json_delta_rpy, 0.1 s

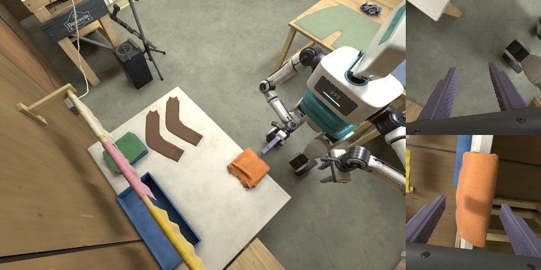R 474 -11 0, 99 15 -6, -6 -1 -100, 90. L 374 248 171, 0 0 -100, -60 -80 0, 52. Base. Camera 946 165 1152, -20 -37 -91, -84 54 -4

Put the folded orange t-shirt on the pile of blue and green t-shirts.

{"right": {"position": {"x": 10.7, "y": 1.6, "z": -0.1}}}
